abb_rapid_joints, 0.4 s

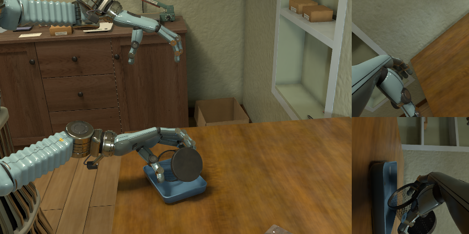R joints 22 45 -41 110 -27 -49 23, 593 -193 65, 56 -59 -59, 80 58 18, 83, tips 16 39 127, 25 137 127, 6 138 128, -11 139 123, -28 135 107. L joints 67 50 -43 123 39 -98 69, 557 80 265, 0 0 -100, -100 0 0, 108, tips 16 -23 126, 25 -155 127, 6 -155 127, -11 -156 122, -28 -156 103. Torso joints 361. Camera 574 -1031 605, 3 90 -43, 100 -6 -5
T_ROB_R: MoveAbsJ [21.8,44.9,-41.0,110.2,-27.4,-48.7,22.6], vmax, fine, tool0;
T_ROB_R: g_MoveTo 82.6;
T_ROB_R: Set_thumb [15.6,38.5,127.3];
T_ROB_R: Set_index [24.8,137.2,127.4];
T_ROB_R: Set_middle [6.4,138.2,127.5];
T_ROB_R: Set_ring [-11.4,139.2,122.8];
T_ROB_R: Set_little [-27.6,134.6,106.6];
T_ROB_L: MoveAbsJ [67.4,49.6,-42.5,122.8,39.1,-98.0,68.6], vmax, fine, tool0;
T_ROB_L: g_MoveTo 108.0;
T_ROB_L: Set_thumb [16.2,-22.9,126.4];
T_ROB_L: Set_index [24.9,-155.2,127.3];
T_ROB_L: Set_middle [6.5,-155.2,127.3];
T_ROB_L: Set_ring [-11.3,-155.9,122.4];
T_ROB_L: Set_little [-27.9,-155.7,103.1];
Set_torso [361.1];

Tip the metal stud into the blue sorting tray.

T_ROB_R: MoveAbsJ [21.8,44.8,-40.7,110.5,-27.1,-48.9,22.7], vmax, fine, tool0;
T_ROB_R: g_MoveTo 67.4;
T_ROB_R: Set_thumb [15.3,48.2,128.2];
T_ROB_R: Set_index [24.3,125.5,128.2];
T_ROB_R: Set_middle [6.3,130.8,127.4];
T_ROB_R: Set_ring [-11.3,136.6,123.1];
T_ROB_R: Set_little [-27.6,134.7,106.6];
